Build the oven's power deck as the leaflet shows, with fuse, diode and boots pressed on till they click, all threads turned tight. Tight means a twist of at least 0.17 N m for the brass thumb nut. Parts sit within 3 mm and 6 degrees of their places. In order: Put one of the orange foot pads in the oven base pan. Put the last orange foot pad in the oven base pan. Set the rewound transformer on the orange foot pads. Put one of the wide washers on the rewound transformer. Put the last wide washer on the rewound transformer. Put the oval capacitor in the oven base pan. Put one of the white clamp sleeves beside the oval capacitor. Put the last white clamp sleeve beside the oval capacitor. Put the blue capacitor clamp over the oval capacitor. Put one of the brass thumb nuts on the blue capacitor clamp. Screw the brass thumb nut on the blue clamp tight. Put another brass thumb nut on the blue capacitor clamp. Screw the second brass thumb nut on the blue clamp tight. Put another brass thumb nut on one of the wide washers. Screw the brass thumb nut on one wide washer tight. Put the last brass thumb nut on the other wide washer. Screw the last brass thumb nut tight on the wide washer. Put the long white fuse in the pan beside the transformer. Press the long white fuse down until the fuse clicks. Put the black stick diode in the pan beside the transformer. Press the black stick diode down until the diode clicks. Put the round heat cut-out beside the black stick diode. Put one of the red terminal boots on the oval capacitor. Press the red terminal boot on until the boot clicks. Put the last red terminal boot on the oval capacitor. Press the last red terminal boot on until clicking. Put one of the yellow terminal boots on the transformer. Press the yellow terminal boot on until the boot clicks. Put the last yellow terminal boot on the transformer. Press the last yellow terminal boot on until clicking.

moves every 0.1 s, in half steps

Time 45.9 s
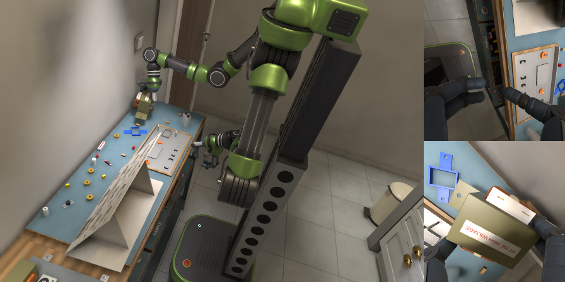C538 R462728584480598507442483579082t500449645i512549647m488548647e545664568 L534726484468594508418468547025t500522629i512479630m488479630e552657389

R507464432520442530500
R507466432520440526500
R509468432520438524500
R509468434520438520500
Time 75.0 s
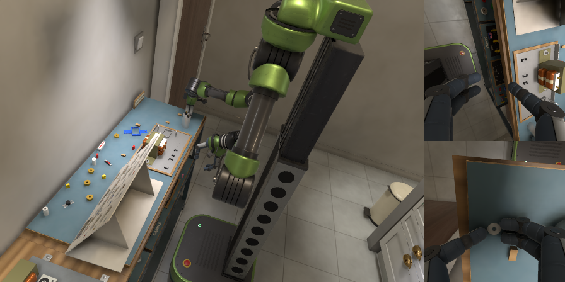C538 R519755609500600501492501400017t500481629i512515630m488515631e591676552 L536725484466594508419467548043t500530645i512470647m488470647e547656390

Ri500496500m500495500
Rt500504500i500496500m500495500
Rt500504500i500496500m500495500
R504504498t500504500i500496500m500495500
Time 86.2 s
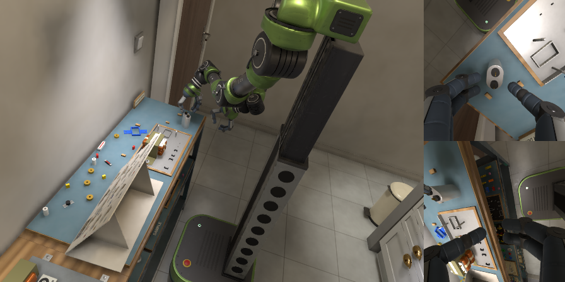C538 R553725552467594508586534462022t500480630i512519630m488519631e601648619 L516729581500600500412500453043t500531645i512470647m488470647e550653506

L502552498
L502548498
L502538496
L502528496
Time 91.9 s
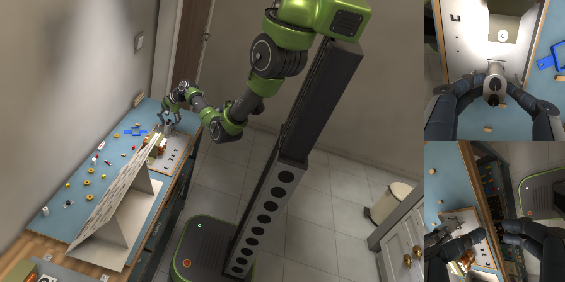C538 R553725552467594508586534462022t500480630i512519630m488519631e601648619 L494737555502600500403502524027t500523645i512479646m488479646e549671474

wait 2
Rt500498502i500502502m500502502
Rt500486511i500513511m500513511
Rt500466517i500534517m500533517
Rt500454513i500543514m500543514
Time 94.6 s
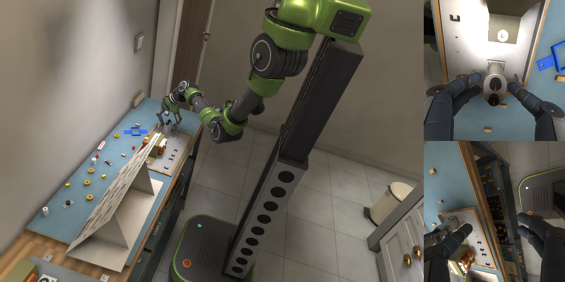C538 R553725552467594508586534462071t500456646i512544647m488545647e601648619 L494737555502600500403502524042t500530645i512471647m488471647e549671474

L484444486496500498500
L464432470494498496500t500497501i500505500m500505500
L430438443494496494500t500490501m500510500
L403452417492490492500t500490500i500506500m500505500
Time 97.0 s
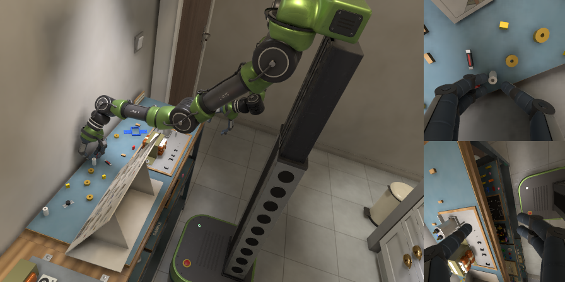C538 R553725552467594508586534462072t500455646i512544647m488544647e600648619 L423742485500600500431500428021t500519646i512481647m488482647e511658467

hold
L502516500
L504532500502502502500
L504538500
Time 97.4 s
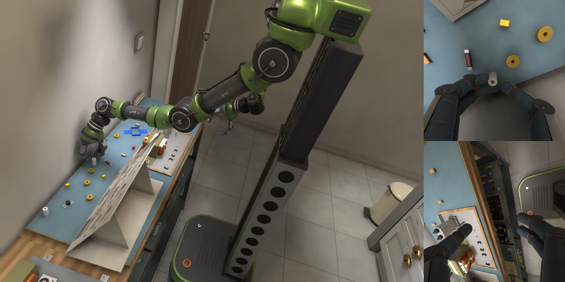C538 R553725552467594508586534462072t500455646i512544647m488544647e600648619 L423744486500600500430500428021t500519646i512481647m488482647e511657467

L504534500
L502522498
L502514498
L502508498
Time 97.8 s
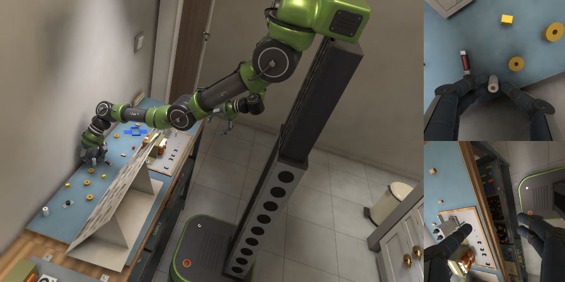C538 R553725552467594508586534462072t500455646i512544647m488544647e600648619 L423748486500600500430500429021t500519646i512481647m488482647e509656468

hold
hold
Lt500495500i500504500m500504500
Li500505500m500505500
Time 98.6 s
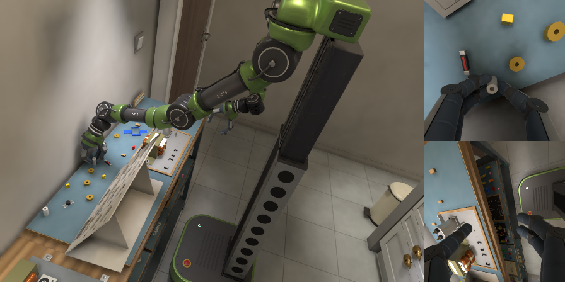C538 R553725552467594508586534462072t500455646i512544647m488544647e600648619 L423749486499600501430500429007t500512646i512487647m488488647e508656468

Lt500497499i500502499m500502499
Lt500493496i500505497m500505497
Lt500488494i500509496m500509496
Lt500487494i500510496m500510496
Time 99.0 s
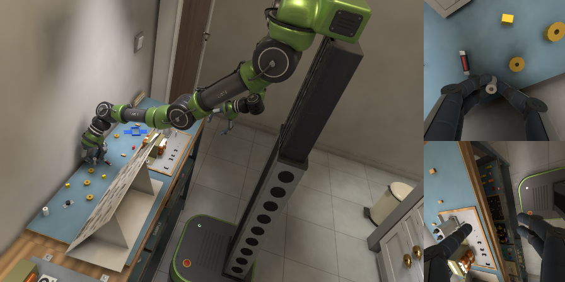C538 R553725552467594508586534462072t500455646i512544647m488544647e600648619 L423749486500600500430500429004t500510645i512488646m488489646e509656468

Li500510496m500510496
hold
hold
L502488498i500511496
L502472498
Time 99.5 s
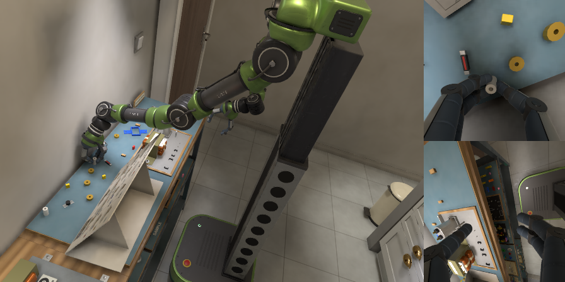C538 R553725552467594508586534462072t500455646i512544647m488544647e600648619 L423748486499600501430500429004t500509645i512488646m488489646e509656468

L504446498
L510420502
L526392512500498498500
L548378528500496498500
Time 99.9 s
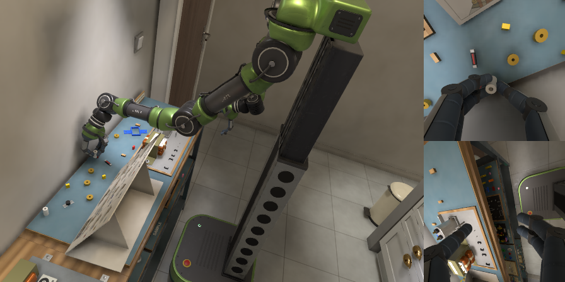C538 R553725552467594508586534462072t500455646i512544647m488544647e600648619 L425736487499600500430500428004t500509645i512488646m488489646e514660466

L580386553498494498500
L607408573498490498500
L627436591498488496500
L637460601500486496500
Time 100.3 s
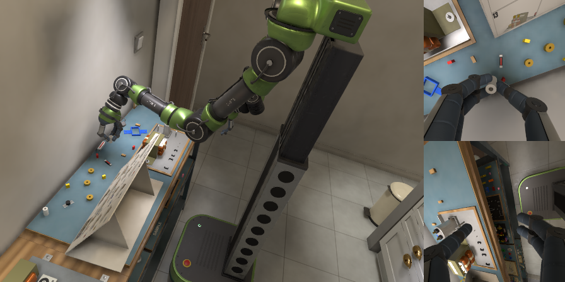C538 R553725552467594508586534462072t500455646i512544647m488544647e601648619 L440722498500600500434500425004t500509645i512488646m488489646e525666467

L641478605500486496500
L643490609500486498500
L643500609498486498500
L643506611498488500500
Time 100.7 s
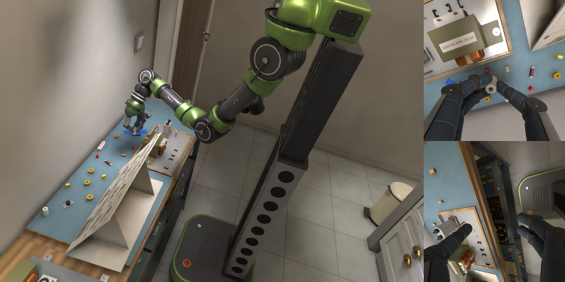C538 R553725552467594508586534462072t500455646i512544647m488544647e601648619 L462721515501600499439500420004t500509645i512488646m488489646e535669470

L641510611500490500500
L641512613500492500500
L641518613
L639520613502496500500
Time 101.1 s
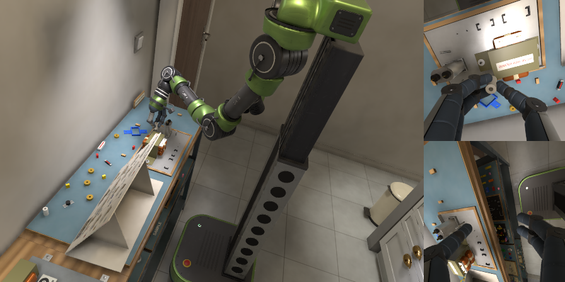C538 R553725552467594508586534462072t500455646i512544647m488544647e601648619 L483723532500600499443499418004t500509645i512488646m488489646e541669475

L633526609504498500500
L625532601504500502500
L603544583504500500500
L580552563502498500500
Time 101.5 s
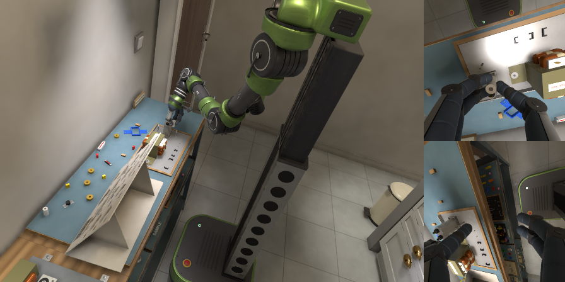C538 R553725552467594508586534462072t500455646i512544647m488544647e601648619 L501728548499600500443500418004t500509645i512488646m488489646e546667482

L550550538500498498500
L528544518
L512528506
hold
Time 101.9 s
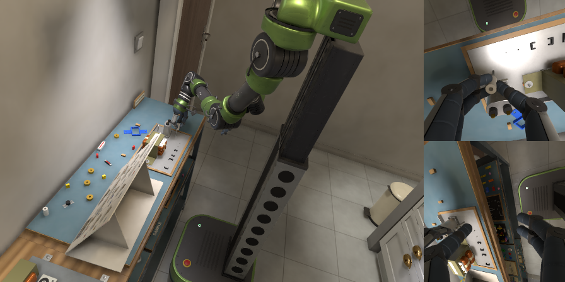C538 R553725552467594508586534462072t500455646i512544647m488544647e601648619 L505735552500600500444500417004t500509645i512488646m488489646e547665486

hold
hold
hold
L498502496506500496500
L494506496510500494500
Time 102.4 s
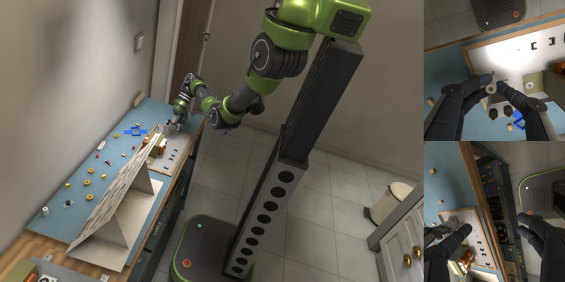C538 R553725552467594508586534462072t500455646i512544647m488544647e601648619 L505735552500600500444500417004t500509645i512488646m488489646e547665486

L494508494510500494500
L496508496508500496500
L500508496
L502506498
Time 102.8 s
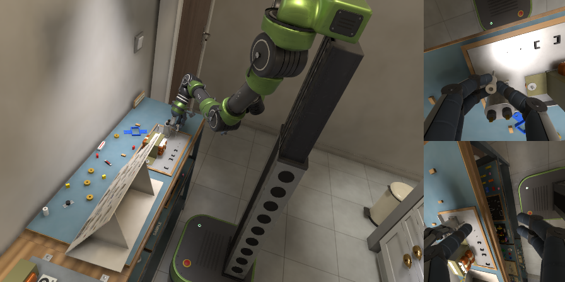C538 R553725552467594508586534462072t500455646i512544647m488544647e601648619 L505736551503600505444506417004t500509645i512488646m488489646e546666484

L502506498
L502506498
hold
hold
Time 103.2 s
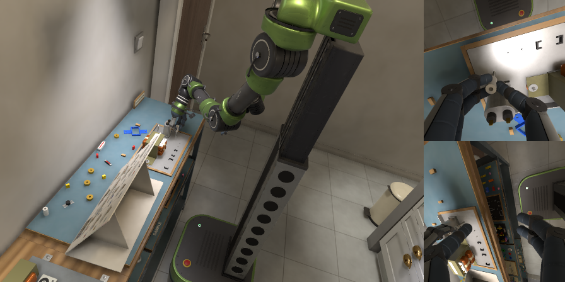C538 R553725552467594508586534462072t500455646i512544647m488544647e601648619 L505738551503600505444506417004t500509645i512488646m488489646e546666484

hold
hold
L500514498
L500528498
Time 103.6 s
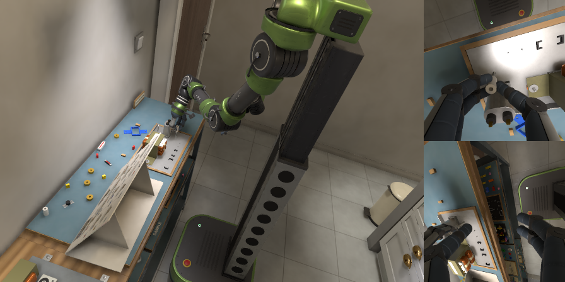C538 R553725552467594508586534462072t500455646i512544647m488544647e601648619 L505739551503600505444506417004t500509645i512488646m488489646e546666484

L500540498
L500540498
L502534498
L502528498
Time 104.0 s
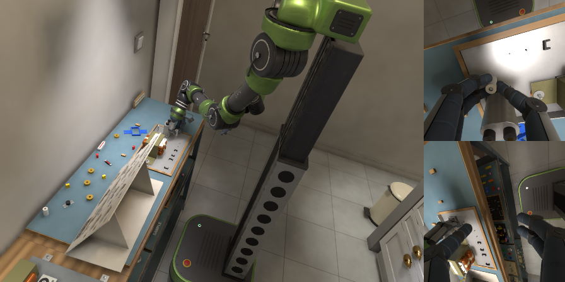C538 R553725552467594508586534462072t500455646i512544647m488544647e601648619 L505745551503600505444506417003t500509645i512488646m488489646e546665486

L502520498t500490495i500511495m500510496
L502516498t500492497i500508497m500508497
Lt500497499i500503499m500503499
Lt500501500i500499500m500499500
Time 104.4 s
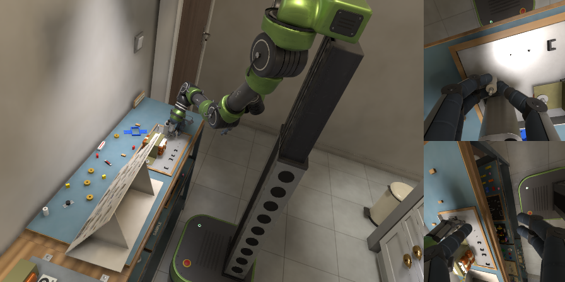C538 R553725552467594508586534462072t500455646i512544647m488544647e601648619 L505747551503600505444506417005t500510645i512488647m488489646e545665487

Lt500502500i500498500m500497500
Lt500503500i500497500m500496500
Lt500504500i500496500m500496500
Lt500506500i500494500m500495500
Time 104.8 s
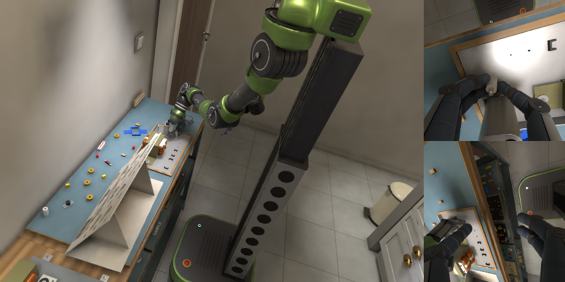C538 R553725552467594508586534462072t500455646i512544647m488544647e601648619 L505747551503600505444506417012t500514646i512484647m488485647e545665487

Li500497500m500497500
Li500499500
hold
Lt500501500
hold
L502496498
L500482496
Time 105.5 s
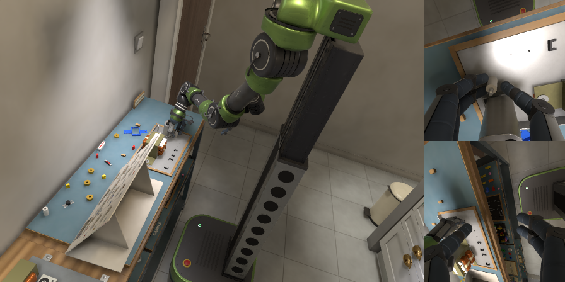C538 R553725552467594508586534462072t500455646i512544647m488544647e601648619 L505747551503600505444506417019t500519646i512482647m488483647e545665487

L500464496t500501500i500499500m500499500
L494436490498500498500
L486412480496500496500
L462400450492500496500
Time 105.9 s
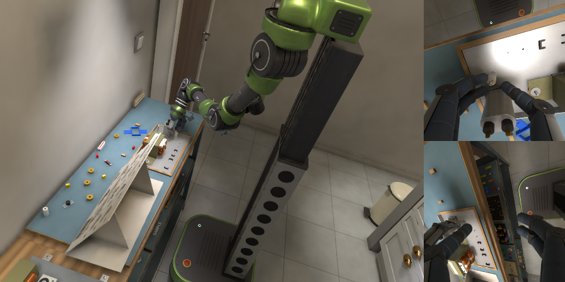C538 R553725552467594508586534462072t500455646i512544647m488544647e601648619 L504740551504600504444506417021t500519646i512482647m488482647e546666485

L437400419490500496500
L413418389490500496500
L399438371490500496500
L391458359492500496500
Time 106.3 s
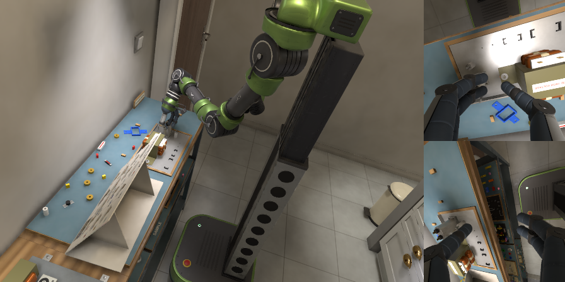C538 R553725552467594508586534462072t500455646i512544647m488544647e601648619 L493726537506600500444503417021t500519646i512481647m488482647e544669477

L389470355
L389480353
L389486353
L391492351500500502500
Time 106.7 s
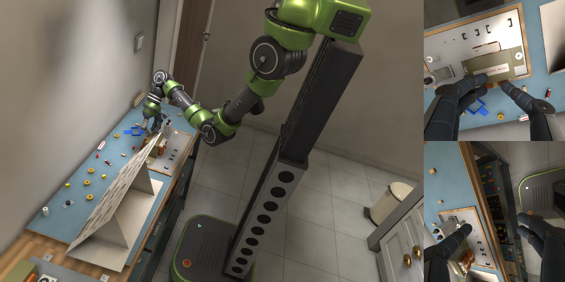C538 R553725552467594508586534462072t500455646i512544647m488544647e601648619 L475723515508600498444503417021t500519646i512481647m488482647e541671469

L389494349502500504500
L391496349504500506500
L391498349504500508500
L391500349504500508500
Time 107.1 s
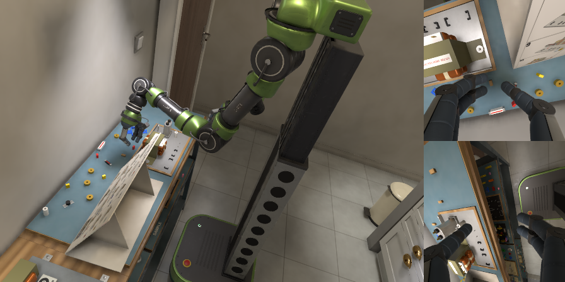C538 R553725552467594508586534462072t500455646i512544647m488544647e601648619 L458722493506600500444504417021t500519646i512481647m488482647e538671461

L391502349506500510500
L391504349506500512500
L393506349506500514500
L393506349506500516500
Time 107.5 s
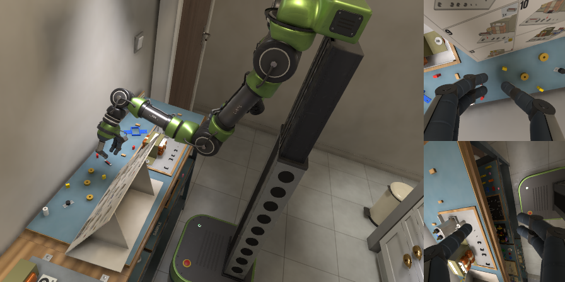C538 R553725552467594508586534462072t500455646i512544647m488544647e601648619 L441722470502600503444504417021t500519646i512481647m488482647e532671456

L393508349506500516500
L393510349504500518500
L393512349504498520500
L395518351502498524500
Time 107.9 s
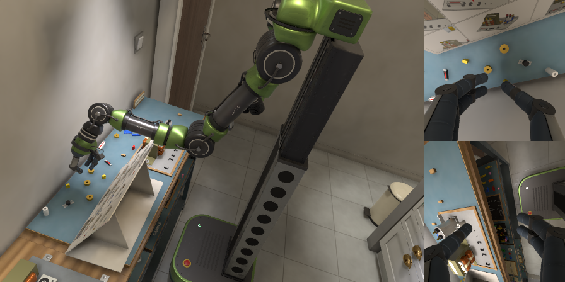C538 R553725552467594508586534462072t500455646i512544647m488544647e601648619 L425724447494600506444501417021t500519646i512481647m488482647e524668450

L397524351502498526500
L403536359502500528500
L411550371500500528500
L433566401500500524500
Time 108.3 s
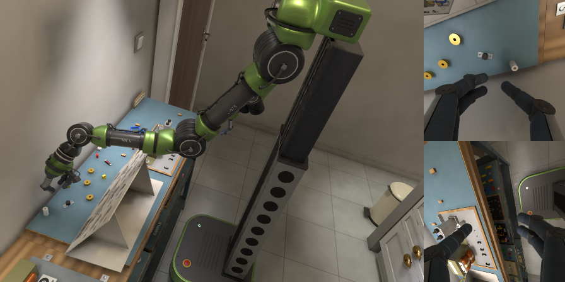C538 R553725552467594508586534462072t500455646i512544647m488544647e600648619 L409729425481598507444495417021t500519646i512481647m488482647e515663442

L455574434498498518500
L476568466
L490554488500500508500
L498534498
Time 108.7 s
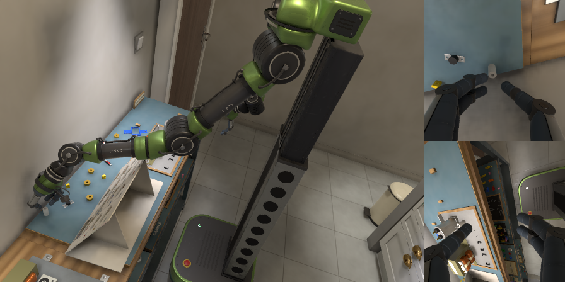C538 R553725551467594508586534462072t500455646i512544647m488544647e600648619 L403740416474596506445490417021t500519646i512481647m488482647e508658439

hold
hold
hold
hold
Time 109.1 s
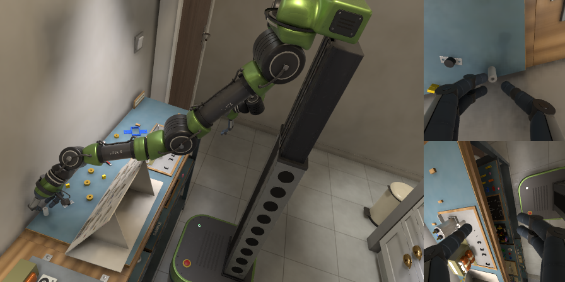C538 R553725551467594508586534462072t500455646i512544647m488544647e600648619 L403742417473596506445490417021t500519646i512481647m488482647e507658438

hold
hold
hold
L502498502
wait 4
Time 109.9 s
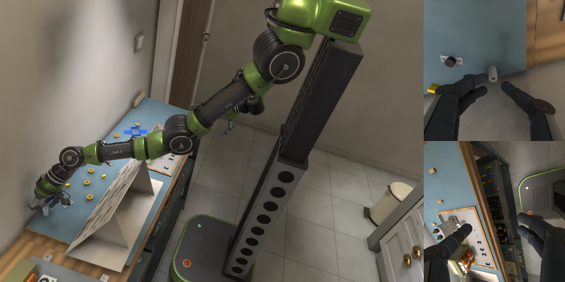C538 R553725551467594508586534462072t500455646i512544647m488544647e601648619 L403742417473596506445490417021t500519646i512481647m488482647e507658439

L504514498
L504528498498498500500
L504534498
L502528500
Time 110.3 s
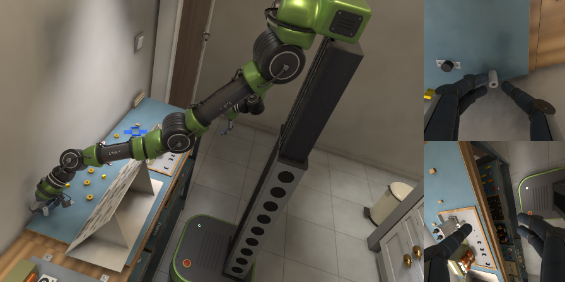C538 R553725551467594508586534462072t500455646i512544647m488544647e601648619 L403746417473596505446489417021t500519646i512481647m488482647e505656438

L502520500500500500500
L502514500
hold
hold
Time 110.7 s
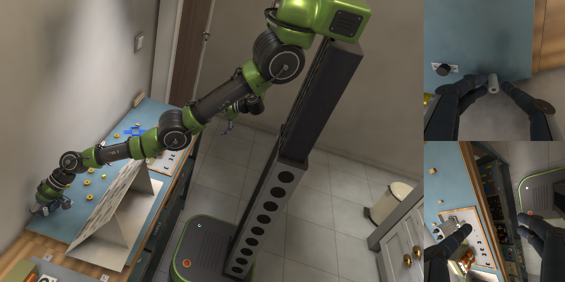C538 R553725551467594508586534462072t500455646i512544647m488544647e600648619 L403748417473596506446489417021t500519646i512481647m488482647e502654438

hold
Lt500496500i500504500m500504500
Lt500495500i500505500m500505500
Lt500495500i500505500m500505500
Lt500495500i500505500m500505500
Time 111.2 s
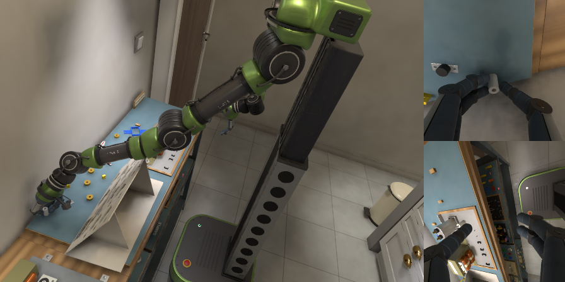C538 R553725551467594508586534462072t500455646i512544647m488544647e600648619 L403748417473596506446489417014t500516646i512485647m488485647e502654438

Lt500495500i500505500m500505500
Lt500495500i500505500m500505500
Lt500499500i500501500m500501500
Lt500494497i500504498m500504498
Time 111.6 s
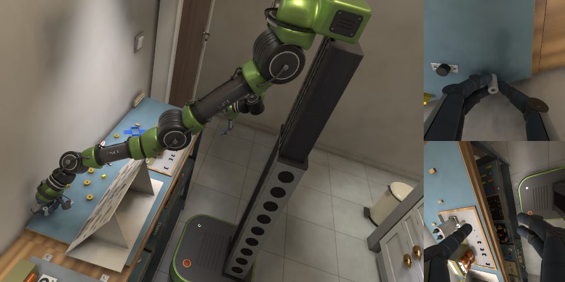C538 R553725551467594508586534462072t500455646i512544647m488544647e600648619 L403748417473596506446489417007t500513646i512488647m488489647e502654438

Lt500490494i500508496m500508496
Lt500487493i500510495m500510495
Lt500488495
Lt500489496i500510496m500510496
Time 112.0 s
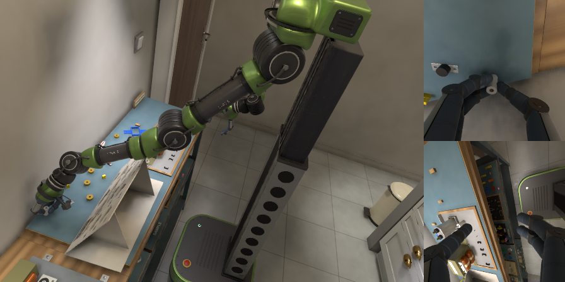C538 R553725551467594508586534462072t500455646i512544647m488544647e601648619 L403748417473596506446490417004t500510644i512489646m488489646e502654438

hold
hold
L502490498
L502480500
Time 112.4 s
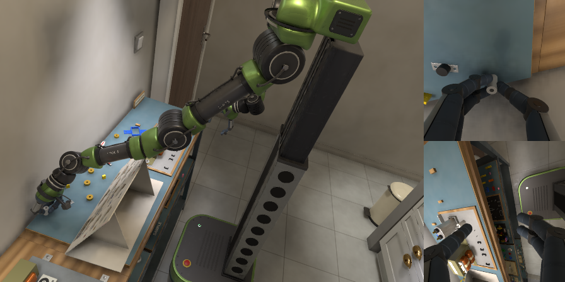C538 R553725551467594508586534462072t500455646i512544647m488544647e600648619 L403748417473596506446490417004t500510645i512489646m488489646e502654438

L506458504
L510438514500496500500
L526424540506478496500
L541422568514454490500
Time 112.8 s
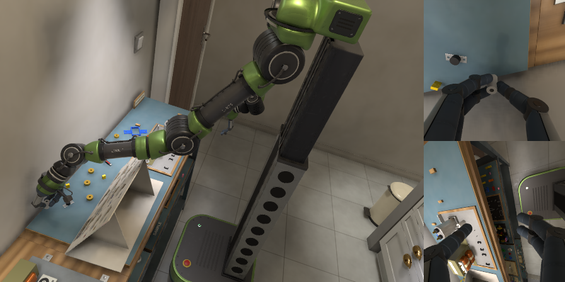C538 R553725551467594508586534462072t500455646i512544647m488544647e600648619 L404739419473596505450491414004t500510645i512489646m488489646e509659440

L555434596520432486500
R504500500 L563450610524416482500
L567466619524408480500
L569476621522402478500
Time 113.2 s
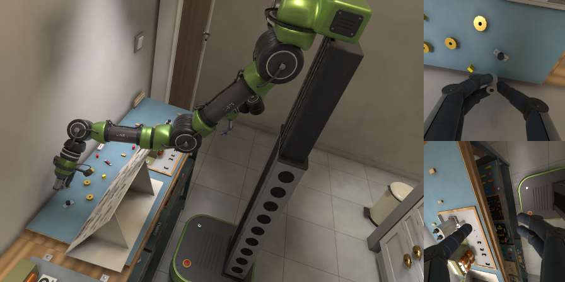C538 R553725552467594508586534462072t500455646i512544647m488544647e600648619 L414732436479597507490505401004t500510645i512489646m488489646e512662446

L569482623520402478500
L571486625518402476500
L571490625516402476500
L571490625516404480500
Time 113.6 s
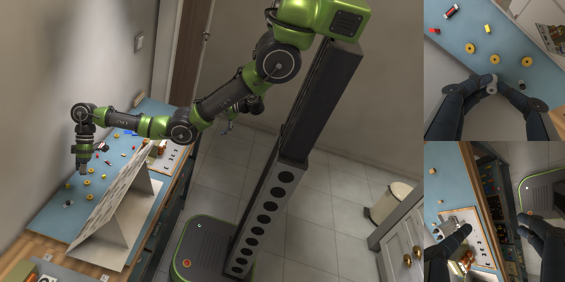C538 R553725552467594508586534462072t500455646i512544647m488544647e600648619 L424730455486599508541513410004t500510645i512489646m488489646e510660453

L573494623522412496500
L575496619530418514500
L577498615536418524500
L575498613540414524500
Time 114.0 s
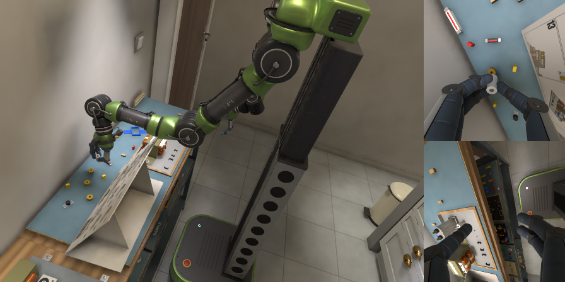C538 R553725552467594508586534462072t500455646i512544647m488544647e600648619 L434729474475596514574528439004t500510645i512489646m488489646e517664456

L571498611542408514500
L567498609542404498500
L563500606538402482500
L561500606532402466500
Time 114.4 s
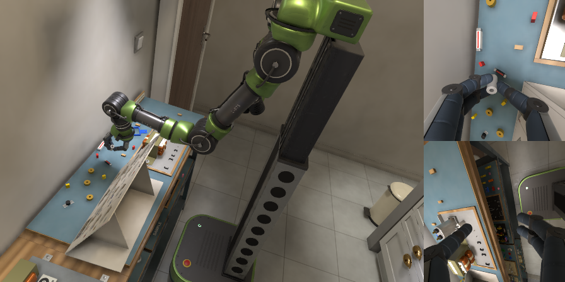C538 R553725552467594508586534462072t500455646i512544647m488544647e600648619 L444729491466592518592537488004t500510645i512489646m488489646e529669456

L561502608524406450500
L561500610516412438500
L561500614505424426500
L561500616495432422500
